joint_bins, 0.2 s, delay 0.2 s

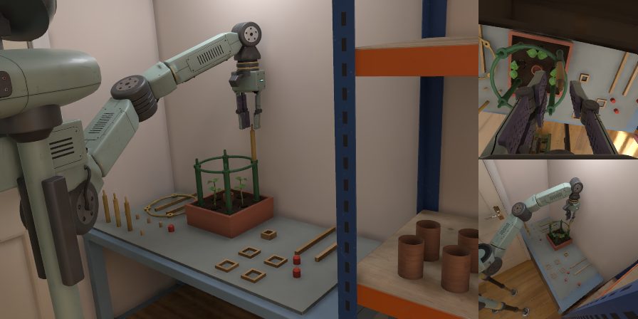R joints -19 116 85 50 72 111 146, 827 -100 310, -1 1 -100, -4 -100 -1, 30. Torso joints 617. Base. Camera -314 -734 543, 83 50 -25, 50 -87 -7

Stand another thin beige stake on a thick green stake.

105 129 119 153 121 126 119 63 128 128 128 128
